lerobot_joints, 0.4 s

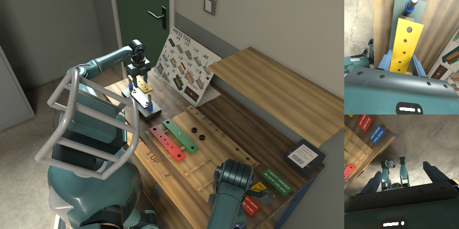R joints 140 43 -109 105 -51 98 -121, 375 -181 337, 0 0 -100, 0 -100 0, 110. L joints 88 117 -80 92 -89 98 -86, 192 654 155, 0 0 -100, 88 47 0, 48. Torso joints 337. Base. Camera 194 -481 1055, 10 70 -71, 99 -14 0
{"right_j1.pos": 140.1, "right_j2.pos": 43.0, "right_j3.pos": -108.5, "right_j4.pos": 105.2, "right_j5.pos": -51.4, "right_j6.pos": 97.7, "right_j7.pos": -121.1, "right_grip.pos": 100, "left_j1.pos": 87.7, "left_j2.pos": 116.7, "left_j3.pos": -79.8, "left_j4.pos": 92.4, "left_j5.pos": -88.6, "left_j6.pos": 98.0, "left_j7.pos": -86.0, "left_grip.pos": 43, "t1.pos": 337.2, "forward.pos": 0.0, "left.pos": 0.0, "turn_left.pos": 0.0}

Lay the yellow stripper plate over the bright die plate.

{"right_j1.pos": 140.1, "right_j2.pos": 43.1, "right_j3.pos": -108.5, "right_j4.pos": 105.3, "right_j5.pos": -51.4, "right_j6.pos": 97.7, "right_j7.pos": -121.1, "right_grip.pos": 100, "left_j1.pos": 88.8, "left_j2.pos": 117.4, "left_j3.pos": -85.9, "left_j4.pos": 90.8, "left_j5.pos": -89.7, "left_j6.pos": 92.9, "left_j7.pos": -88.5, "left_grip.pos": 33, "t1.pos": 337.5, "forward.pos": -0.1, "left.pos": 0.2, "turn_left.pos": 0.0}
